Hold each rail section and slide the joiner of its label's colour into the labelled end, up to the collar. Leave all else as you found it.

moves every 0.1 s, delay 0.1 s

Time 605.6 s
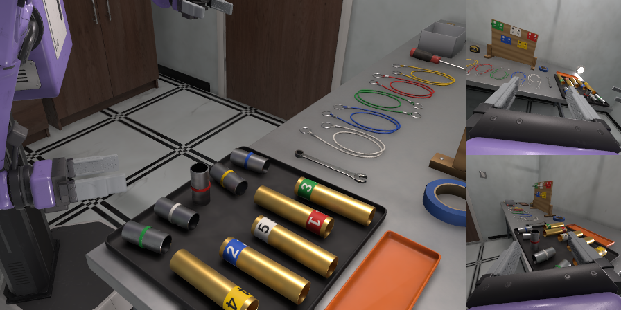C534 R457606394593507535536473411094e433524389 L493581540572507431431490428094e394542625

hold
R502498499500501499500
R506496498501503497500
R515490495502508494500
R524484491503513491500
R534478488504517489500
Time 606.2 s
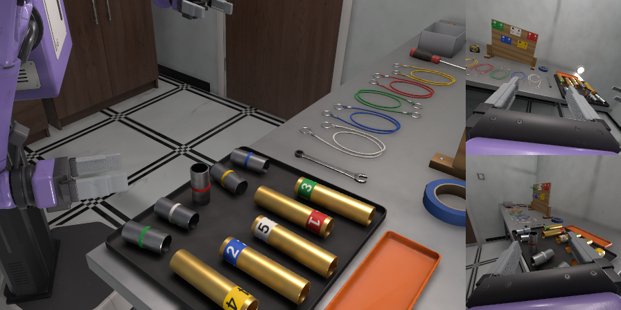C534 R459605393595504532532473409094e433524389 L493581540572507431431490428094e394542625

R541473486504519487500
R545471484505520486500
R546470483505520485500
R546469483505520485500
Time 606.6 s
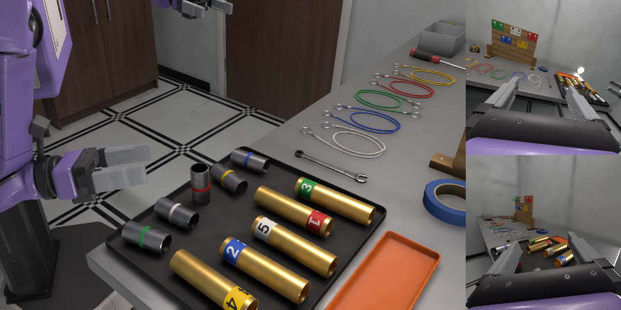C534 R474595388599487509506475403094e435520394 L493581540572507431431490428094e394542625

R546469483505520485500
R545469483505521485500
R545470484505521485496 L500500500500500500496
R544470484505521486500
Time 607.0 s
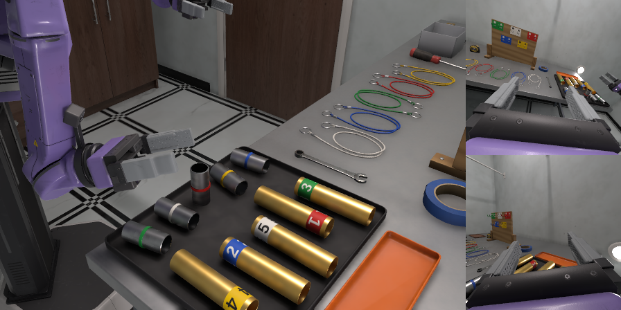C534 R487586383595472489483480403094e438518399 L493581540572507431431490428094e394542625

R544470483505521486487 L500500500500500500485
R543470483505521486500
R543470483505521485487 L499500500500500500486
R543470484505520485500
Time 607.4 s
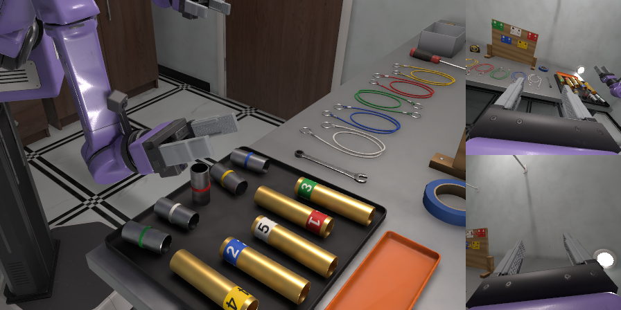C534 R502577377584458466458490410077e439517401 L493581540572507431431490428075e394542625

R543471484505520486491 L500500500500500500490
R543471484506520486500
R542472484506520486500
R537474486505519486500
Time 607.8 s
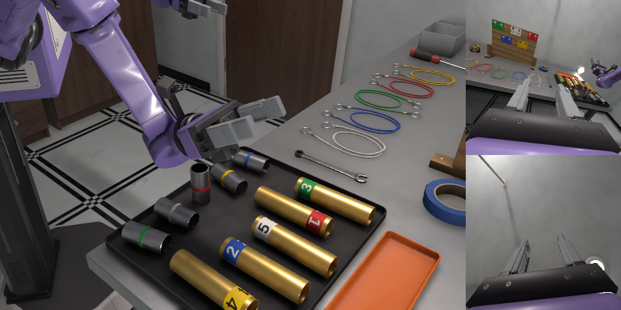C534 R517567372566448446438504422055e440522397 L493581540572507431432490428051e394542625

R531478487505518487500
R523484491504515490500
R514490494503510494500
R507495497502505497500
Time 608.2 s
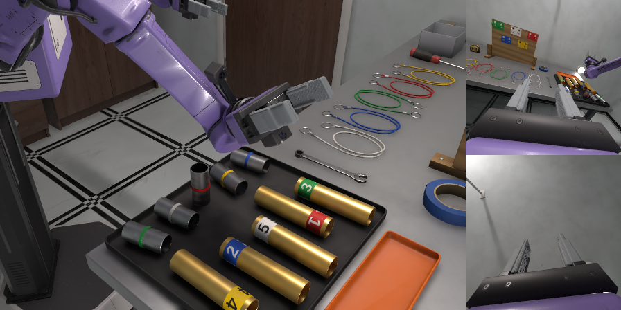C534 R529559367542443430424519438055e448530399 L493582540572507431432489428051e394542625

hold
hold
hold
hold
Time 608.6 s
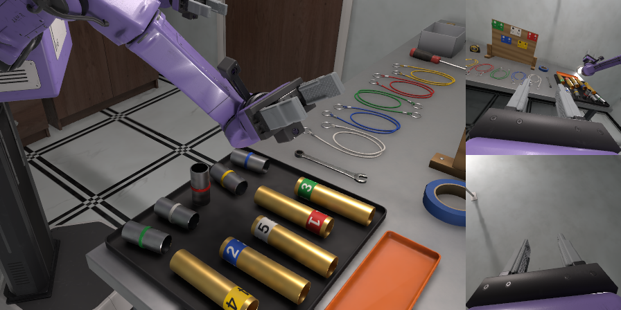C534 R530558367539443428422522441055e449530399 L493581540572507431431490428051e394542625

R500501500500501501500
R500508499503502503500
R500521496507506508500e498509491
R500538494513509515500e496516483
R499554493519512523500e492523475
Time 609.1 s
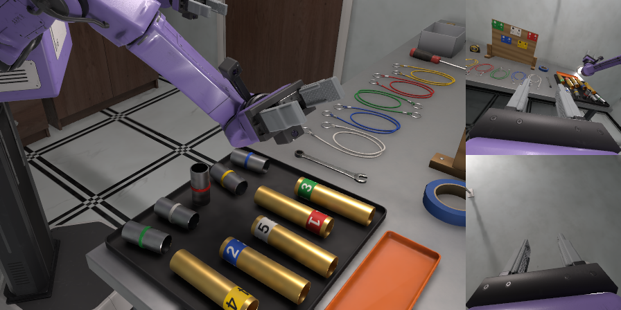C534 R530560366539446425420521443055e449531398 L493582540572507431431490428051e394542625

R497566494525512530500e488529470
R494573496530511536500e482534465
R492574500534506539500e476539462
R490569504537501540500e469541461
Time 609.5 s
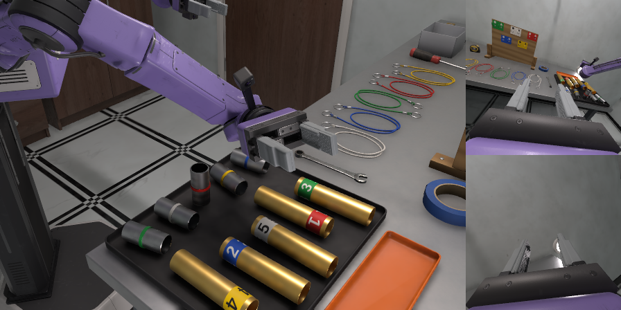C534 R529580364539480410409506459055e446540389 L493582540572507431431490428051e394542625

R490560507539495538500e463543462
R490547508538489533500e458542465
R490530507536483526500e453541468
R490514503533480518500e450538473
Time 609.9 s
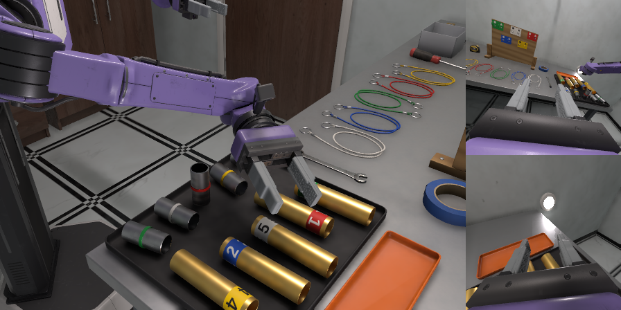C534 R526602366537536414412483455055e435554377 L493581540572507431431490428051e394542625

R490499498528479510500e450537478
R489489492523481504500e453532483
R489483489517483499500e457525488
R490481487512486497500
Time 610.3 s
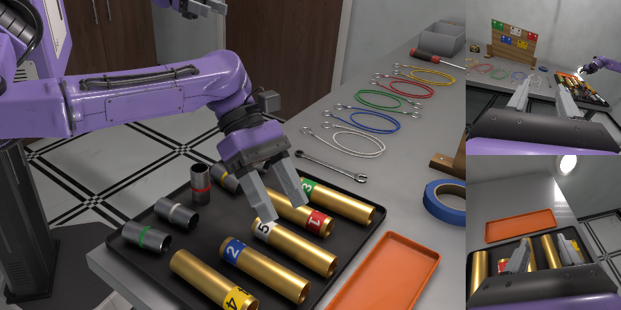C534 R522604366545568442427489432055e419566369 L493581540572507431431490428051e394542625

R492482488507490496500
R495487492
hold
R499498499
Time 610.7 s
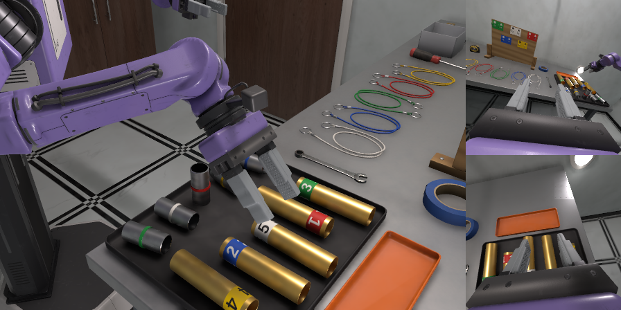C534 R519598362554572456437500422055e409571367 L493581540572507431431490428051e394542625

hold
R500499500500500500500
hold
hold
R500500500 L500501499
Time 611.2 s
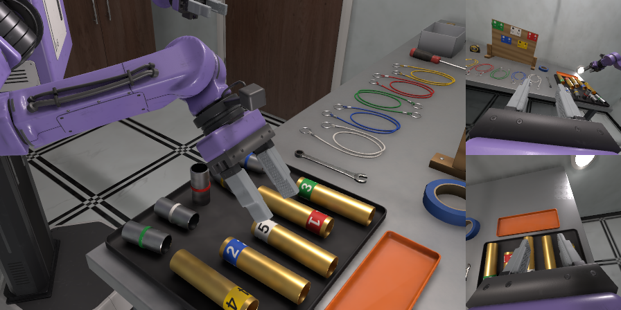C534 R519598362554572456438500422055e409572367 L493581540572507431431490428051e394542625

L502504496503501501500
L506509490506503503500e512495494
L511516483511505505500e521493490
L515523475515507506500e531493484
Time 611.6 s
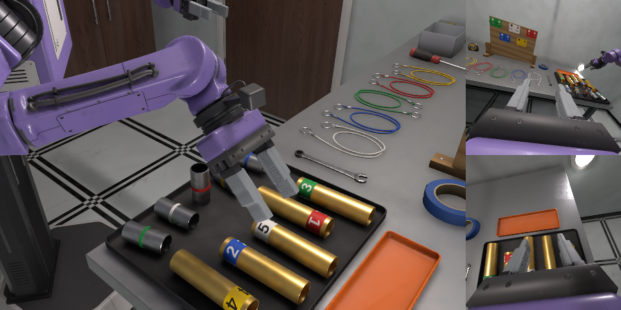C534 R519598362554572456438500422055e409572367 L494583538570511430430491429051e395541624

L519529468519508508500e539492478
L522532460523508508500e546492471
L525533452525507508500e553496463
L527533442525506507500e557502456
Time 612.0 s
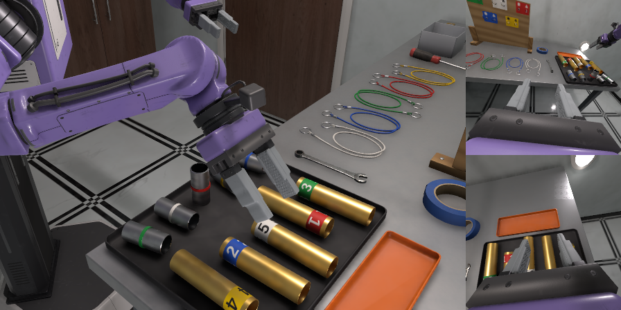C534 R519598362554572456438500422055e409572367 L501593527562533429424500434051e407539618

L528530433524503506500
L527524424521500504500e558516441
L524515416517497502500e554522435
L519507409512494500500e548528430
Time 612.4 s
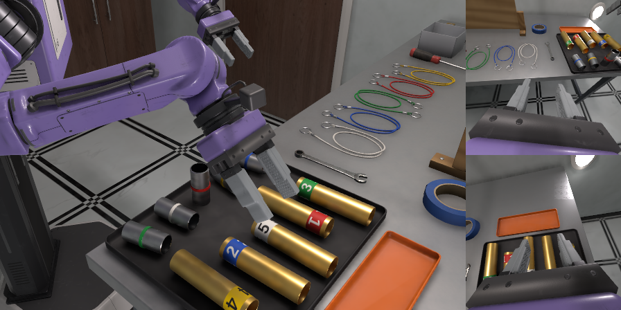C534 R519598362554572456438500422055e409571367 L510603505556555438421512439051e427540601

L512500405507491500500e540533428
L504494406502488500500e532536426
L497489411497486501500e523537429
L491487420494485502500e514535435
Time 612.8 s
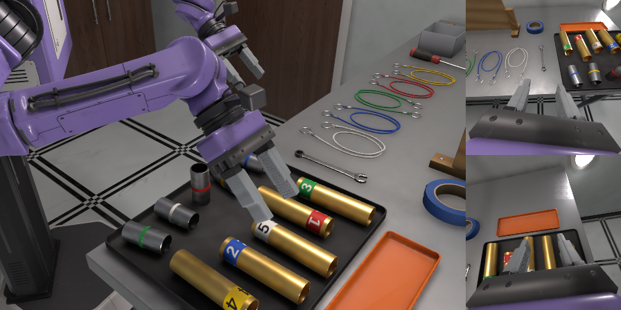C534 R519598362554572456438500422055e409571367 L514603474561560448427516433051e441550578

L487486431492484504500e507529440
L485487443491485505500e502525448
L485488454492486505500e499522455
L487491466493489504500e498517466
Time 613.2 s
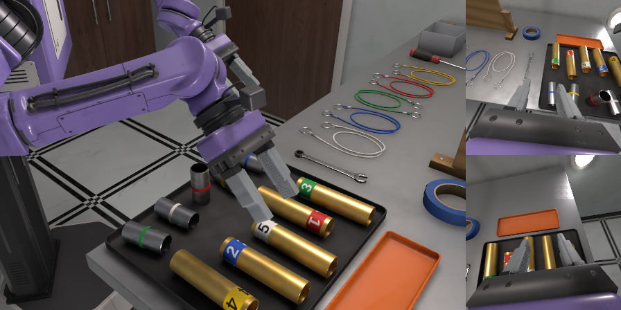C534 R519598362554572456438500422055e409572367 L510599451566559454439507421051e445560557

L490494478495492503500e498510476
L494497488e497505487
L497498495498498501500e499504495
hold
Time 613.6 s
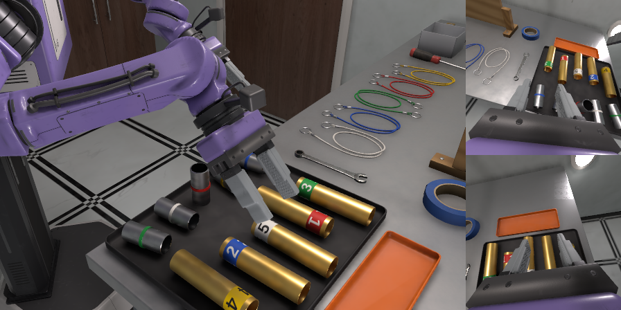C534 R519598362554572456438500422055e409572367 L507597443568559457446501416051e444565547

hold
L500500500
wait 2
R500504500e499503500 L500504500e500504500
R500512500e499510500 L500512500e500511500
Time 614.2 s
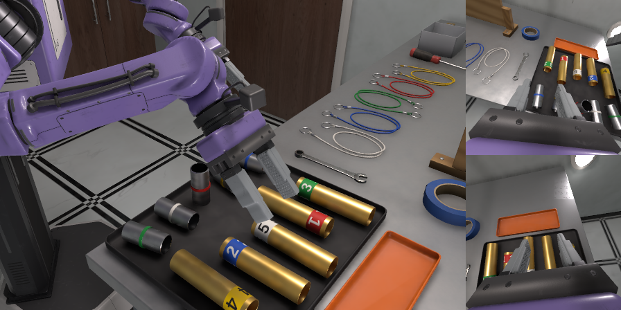C534 R519598362554572456438500422055e409571367 L507597443568559457446500416051e444565547

R500521500e499516500 L500521500e500518500
R500526500e499520500 L500526500e500522500
R500524500e499521500 L500524500e500522500
R500521501e499520500 L500522500e501521501
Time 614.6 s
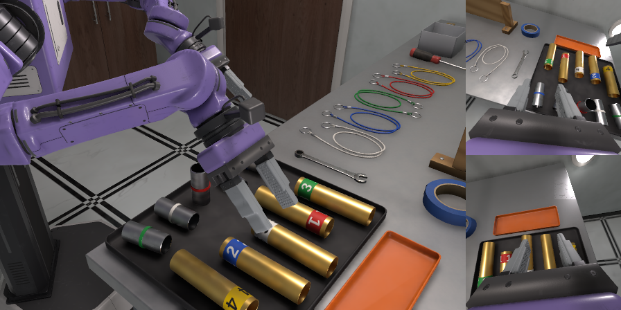C534 R519604362554572456438500422055e408576367 L507603443568559457446500416051e444570547

R500520501e500522500 L499521501e500521500
R500520501e500522500 L500520501e500521500
R500520500e500521500 L500520501e500521500
R500520500e500520500 L500520500e500520500
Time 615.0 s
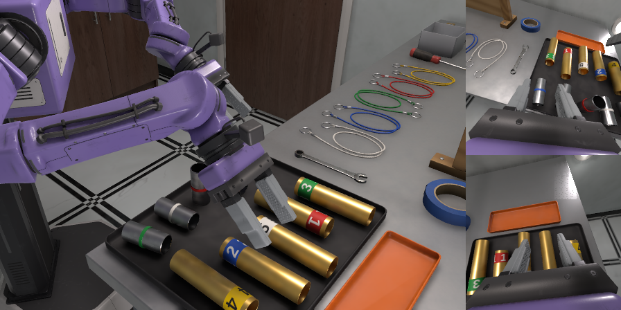C534 R519612362554572456438500422055e408585367 L507611443568559457446500416051e444579547

R500520500e500520500 L500520500e500520500
R500519500e500520500 L500519500e500520500
R500516500e500520500 L500516500e500518500
Re500517500 L500511500e501515500
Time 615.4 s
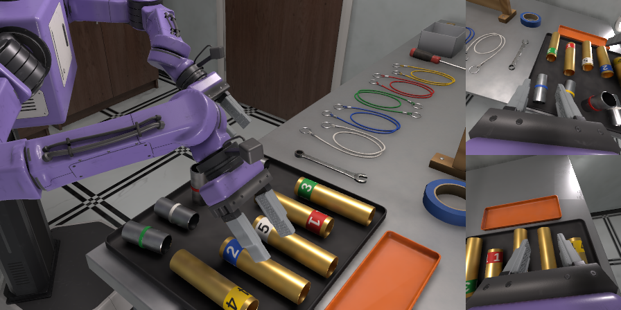C534 R519619362554572456438500422055e408591367 L507618443568559457446500416051e444586547

R500505501
R500501501
hold
R499500500
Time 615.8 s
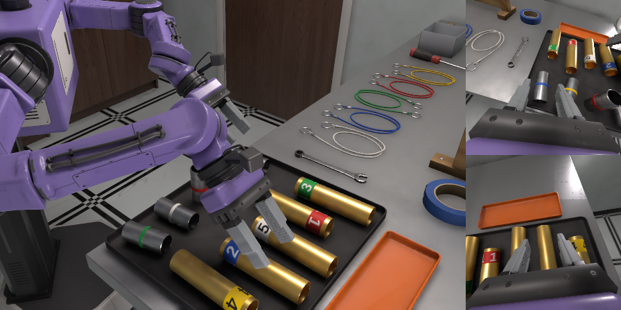C534 R519620362554572456438500422055e409594367 L507620443568559457446500416051e444588547

hold
hold
R500505500 L500504500
R501510499 L501509500500501500500
R502518498501499500500 L502517499
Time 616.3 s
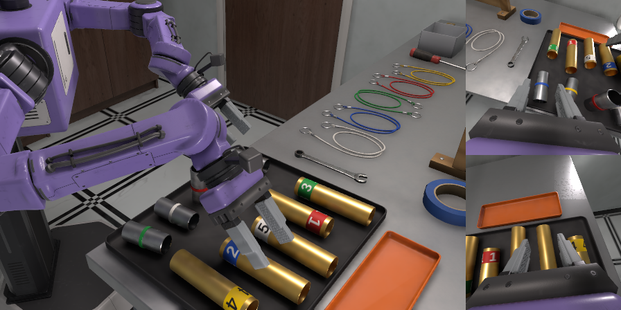C534 R519621362554572456438500422055e409594367 L507620443568559457446500416051e444588547

R503523497 L504523498
R503525497 L504526497
R503525497 L504525497
R503520498 L503520498
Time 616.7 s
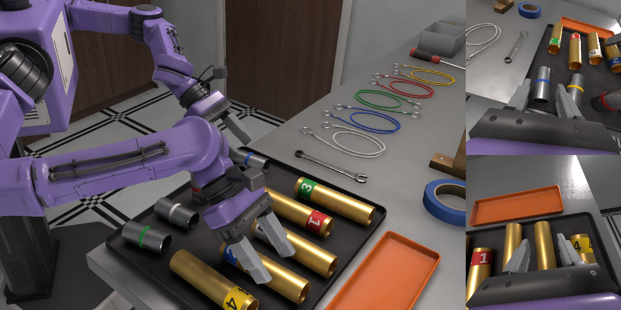C534 R520629361555572457438500421055e408594367 L508628442567559456446500416051e444592546

R502515499 L502515499
hold
hold
hold
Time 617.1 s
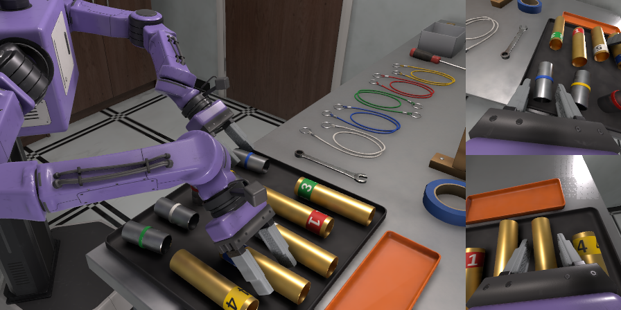C534 R521633361555572458438501421055e409594367 L509632442568559456446500416051e443595545

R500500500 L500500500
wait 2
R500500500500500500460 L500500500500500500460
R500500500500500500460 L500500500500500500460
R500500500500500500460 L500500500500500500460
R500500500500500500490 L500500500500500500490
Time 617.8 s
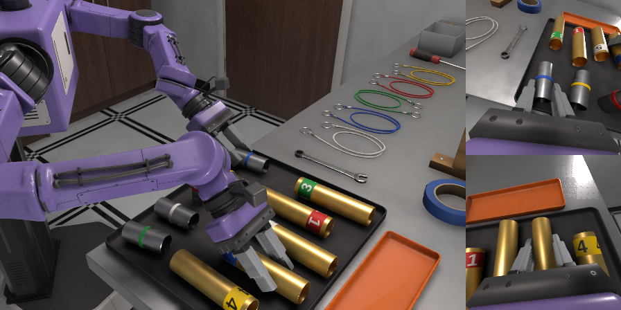C534 R521634361555572458438501421037e409594367 L509632442568559456446500416035e443595545

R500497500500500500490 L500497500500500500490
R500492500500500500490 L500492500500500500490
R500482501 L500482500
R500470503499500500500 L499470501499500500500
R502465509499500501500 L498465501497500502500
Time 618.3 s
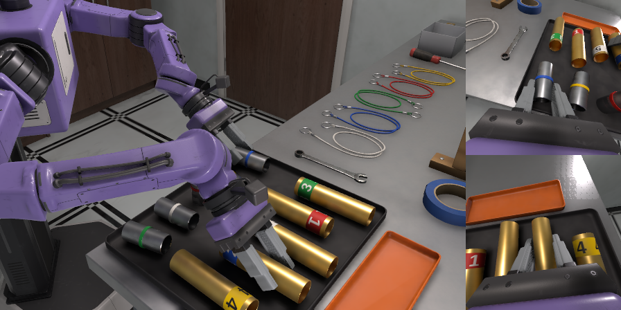C534 R521632360555572458438501421038e409594367 L509631442567560456446500416035e443594545

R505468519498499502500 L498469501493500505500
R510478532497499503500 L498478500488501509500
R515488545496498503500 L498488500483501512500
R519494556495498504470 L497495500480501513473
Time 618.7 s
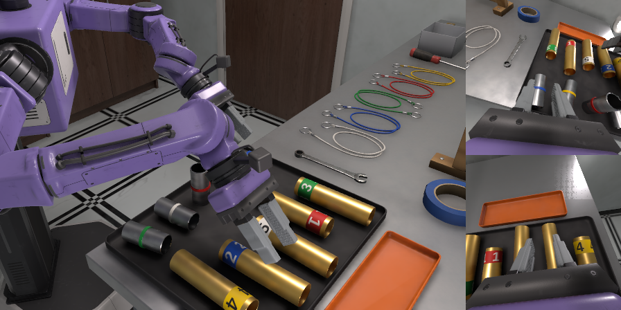C534 R523621365554572457439498421030e413591368 L508620442565560452446492416027e444590547

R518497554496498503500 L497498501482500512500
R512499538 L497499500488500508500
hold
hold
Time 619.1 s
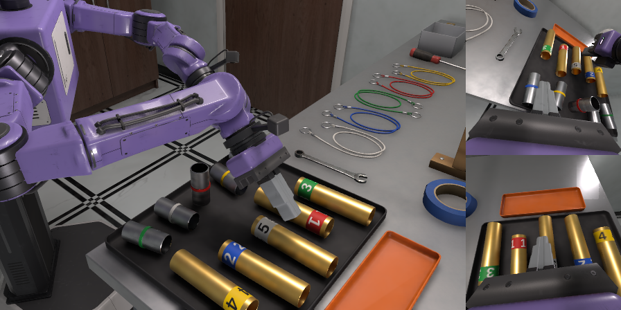C534 R528620382552572454441492420000e424584371 L508619442556557440448468421000e444596551

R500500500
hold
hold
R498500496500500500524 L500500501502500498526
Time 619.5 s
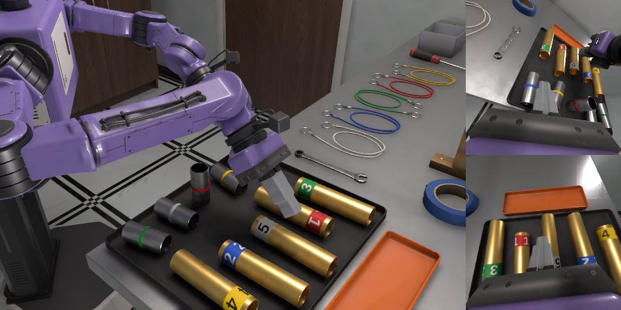C534 R529620383552572454441492420000e425584371 L507619441556557439448467421000e444597552

R495501489501500499540 L499501502505500496540
R489502477502501498539 L498502504510500493535
R485502466503501498515 L497503507514500490500
R481502456503501497500 L497504508517500488500
